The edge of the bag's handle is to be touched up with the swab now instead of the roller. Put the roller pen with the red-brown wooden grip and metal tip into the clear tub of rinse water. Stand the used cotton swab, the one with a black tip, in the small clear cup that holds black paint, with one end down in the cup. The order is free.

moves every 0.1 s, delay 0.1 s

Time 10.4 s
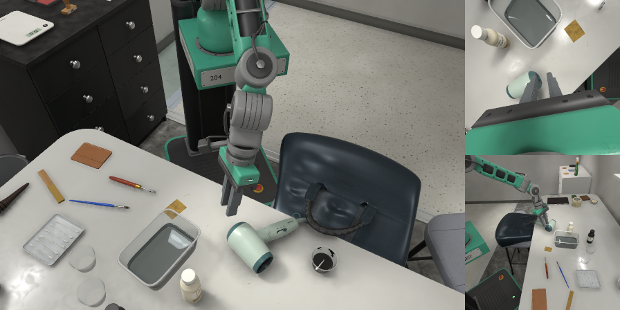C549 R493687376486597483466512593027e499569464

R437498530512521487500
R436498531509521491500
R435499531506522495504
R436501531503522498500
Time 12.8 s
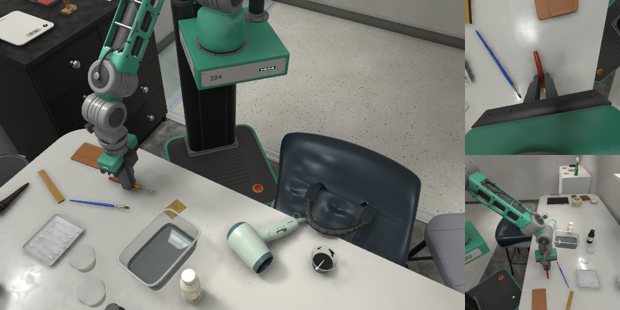C549 R427710408500600500535500594011e461576465

hold
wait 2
R501489500
R501476498500499500500
R505460490500495501500
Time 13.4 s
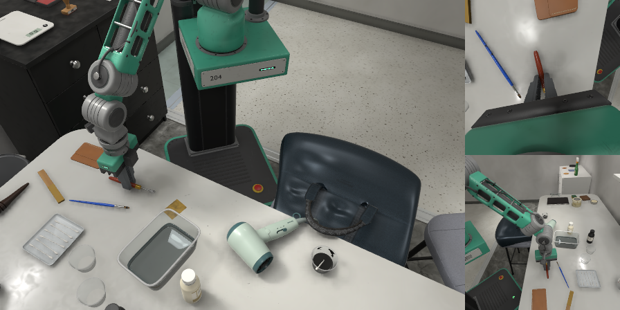C549 R427709409500600500535500594011e461575465

R511454480500489500500
R519457464500481500500
R525467452501475500500
R529479443501472500500
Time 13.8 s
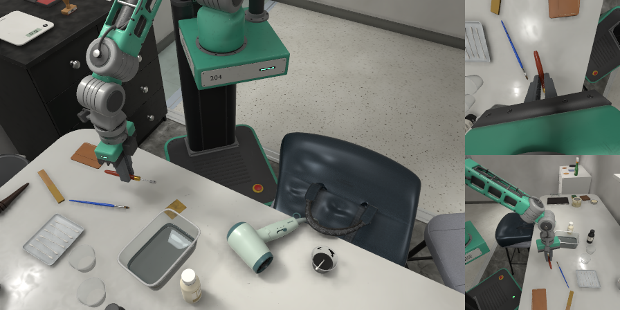C549 R432691399499600499517501599011e468569465

R531489439500472500500
R532496440499472499500
R532498439499472500500
R530500442499476500500
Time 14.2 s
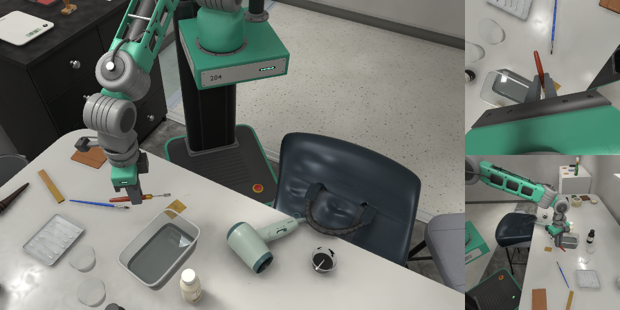C549 R443686378500600500483500599011e471576456

R527502447499480500500
R521505459499488500500
R514508473
R506506487
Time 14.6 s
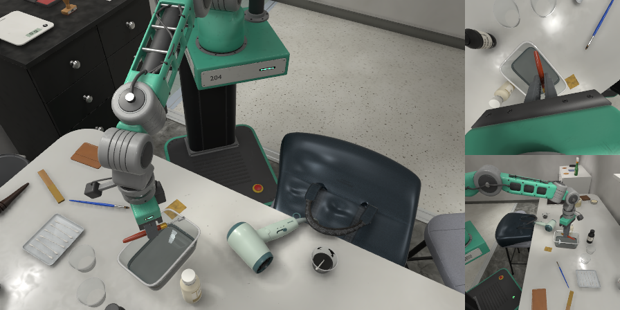C549 R454687357499600501456499590011e474590443

hold
hold
hold
R500500500
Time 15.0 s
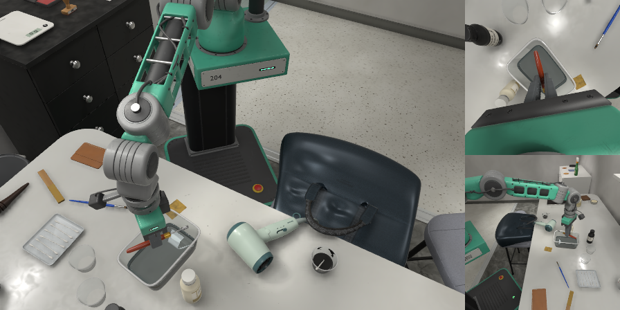C549 R456688354499600500456500590011e475594441

R500504500
R500512499500499499500
R500524499
R500533499
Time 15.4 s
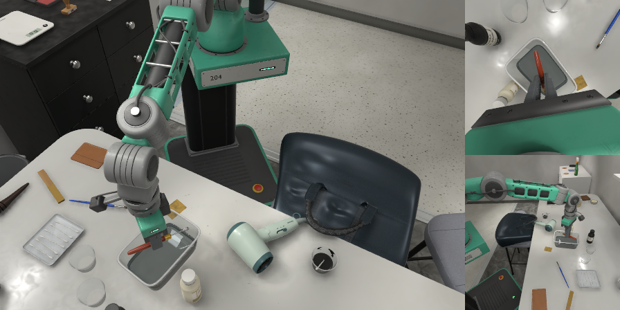C549 R456691354500600500455500589011e475596441

R501536500
R501532500
R501524499
R500517500
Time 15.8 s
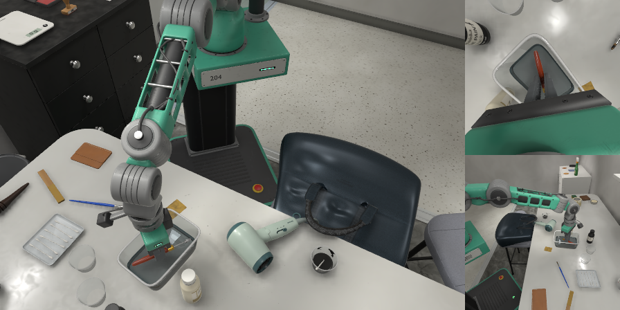C549 R456705353500600500455500589011e474603439

R500510499
R500505500
hold
hold
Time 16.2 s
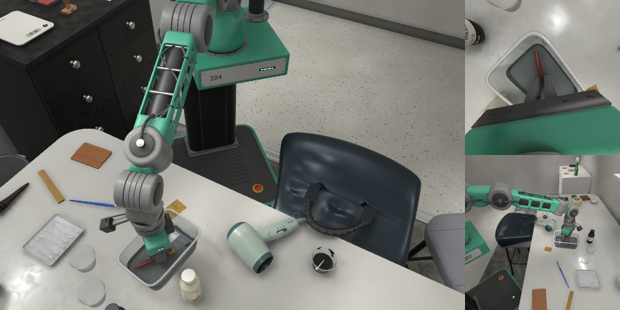C549 R456708353500600500455501589011e474607438

R500500500501500500511
hold
hold
hold
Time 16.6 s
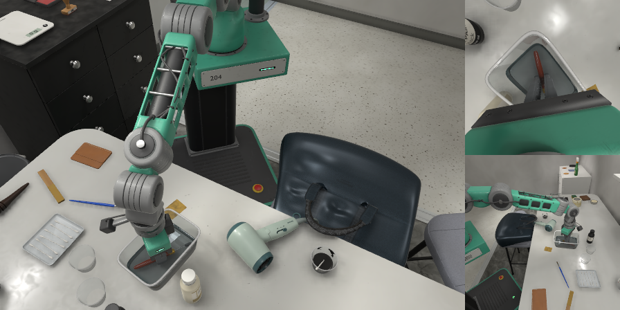C549 R456708353500600500455500589011e474607438

hold
hold
R500494500
R500483500
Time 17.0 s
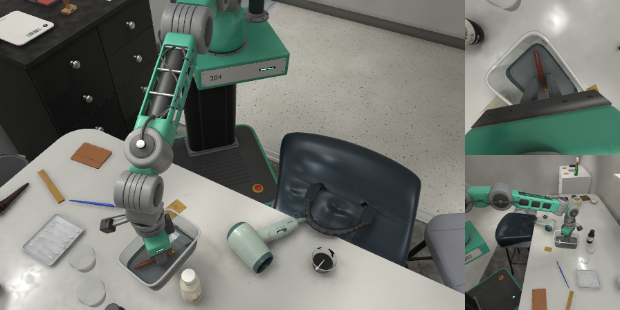C549 R456708353500600500455500589022e474607438

R500467500500500500503
R500451500
R500441500500500500524
R500438500
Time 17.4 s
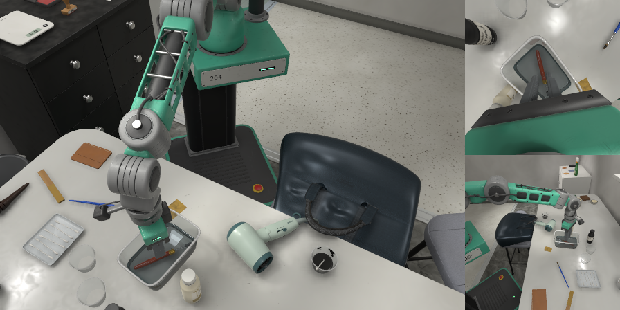C549 R456691353500600500455500589024e475596440

R500446500500500500526
R500460499
R500476500
hold
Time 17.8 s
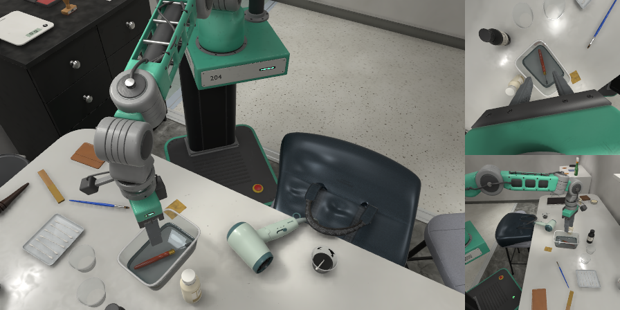C549 R456674353500600499455501589050e475588443

hold
hold
hold
hold
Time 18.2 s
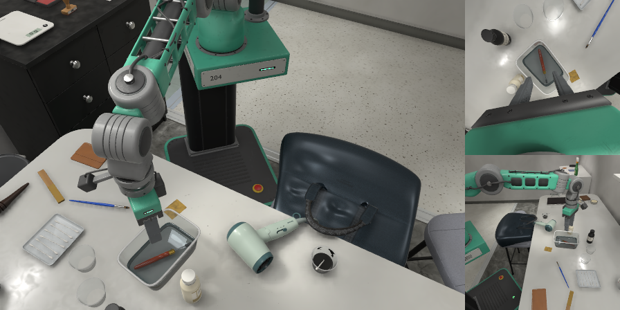C549 R456673353500600500455500589050e475588443

hold
hold
hold
hold
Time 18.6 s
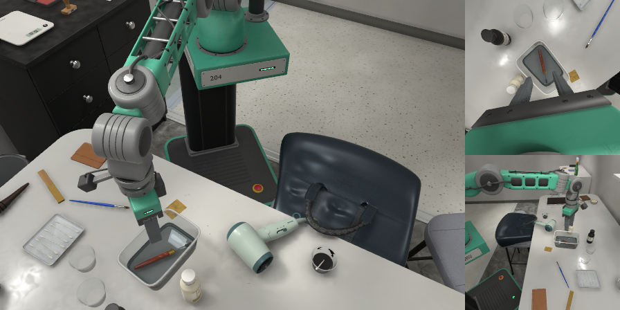C549 R456673353500600500455500589050e475588443

hold
hold
hold
hold
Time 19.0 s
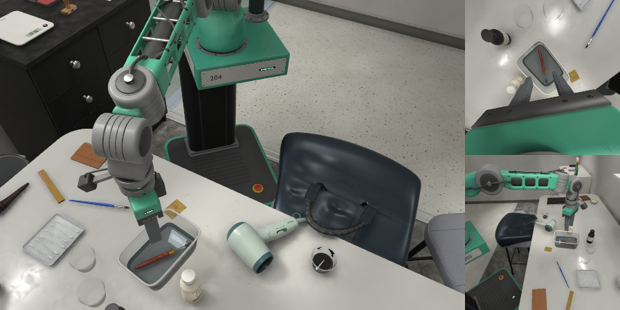C549 R456673353500600500455500589050e475588443

hold
hold
hold
hold
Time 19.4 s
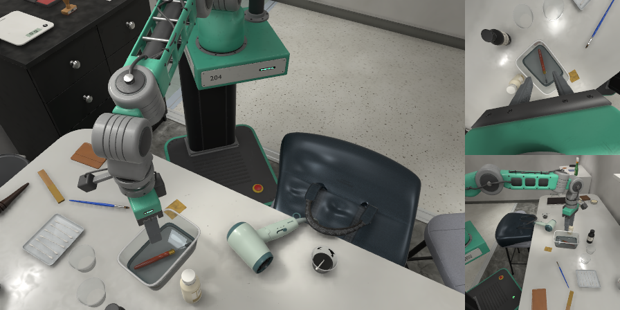C549 R456673353500600500455500589050e475588443

done
